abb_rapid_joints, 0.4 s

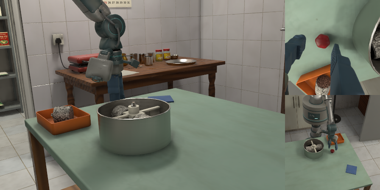R joints -24 58 80 0 41 -140, 623 259 846, 0 0 -100, -27 -96 0, 62. Torso joints 246. Camera 577 -661 1101, 14 96 -24, 99 -16 -5
MoveAbsJ [-23.7,58.2,80.4,-0.2,41.1,-140.4], vmax, fine, tool0;
g_MoveTo 61.9;
Set_torso [246.0];

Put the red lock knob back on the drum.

MoveAbsJ [-23.8,60.1,79.3,-0.2,40.5,-140.3], vmax, fine, tool0;
